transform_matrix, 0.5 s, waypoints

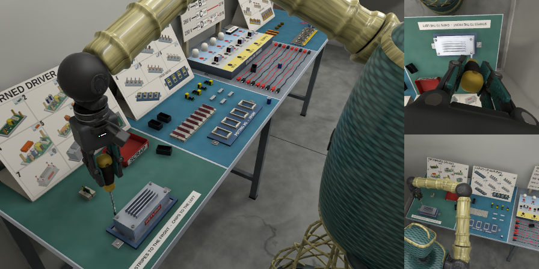R 617 312 221, 0 0 -100, 34 94 0, 31. Base. Camera 197 647 726, 37 -69 -62, -87 -49 3
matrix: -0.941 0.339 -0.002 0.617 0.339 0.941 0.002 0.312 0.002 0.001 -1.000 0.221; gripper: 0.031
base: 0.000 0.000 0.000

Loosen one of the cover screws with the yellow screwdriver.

matrix: -0.675 0.738 -0.005 0.617 0.738 0.675 0.005 0.311 0.007 0.000 -1.000 0.221; gripper: 0.025
base: 0.000 0.000 0.001
